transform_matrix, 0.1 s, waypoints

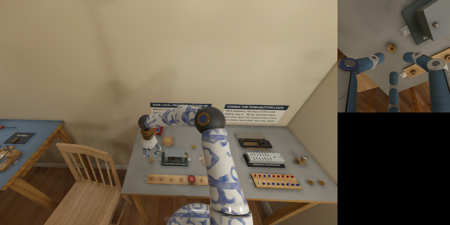R 497 279 97, 0 -1 -100, -87 -48 0, 39, tips 0 -27 146, 24 14 146, -24 14 146. Base. Camera 25 154 806, 77 3 -64, 4 -100 0
matrix: 0.484 -0.875 0.003 0.497 -0.875 -0.484 -0.010 0.279 0.010 0.003 -1.000 0.097; gripper: 0.039; thumb: 0.000 -0.027 0.146; index: 0.024 0.014 0.146; middle: -0.024 0.014 0.146
base: 0.000 0.000 0.000

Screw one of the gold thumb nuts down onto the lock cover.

matrix: 0.537 -0.843 0.007 0.498 -0.843 -0.537 -0.002 0.282 0.006 -0.005 -1.000 0.080; gripper: 0.024; thumb: 0.000 -0.023 0.145; index: 0.019 0.011 0.145; middle: -0.018 0.011 0.145
